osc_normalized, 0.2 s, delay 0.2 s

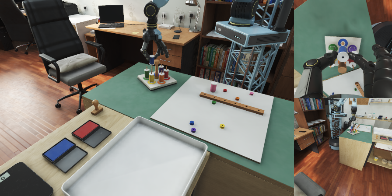R 710 61 934, -1 -1 -100, -97 -23 1, 28, tips 0 -27 175, 30 95 176, 0 24 177, -30 95 176. Base. Camera 1014 1182 1390, -19 -81 -56, -97 24 -2

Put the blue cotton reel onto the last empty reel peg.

[-0.001, 0.002, -0.174, 0.013, 0.001, 0.002, 0.82, 0.000, -0.020, 0.007, 0.000, 0.000, 0.000, 0.000, 0.027, 0.008, 0.000, 0.000, 0.000, 0.000, 0.000, 0.000]
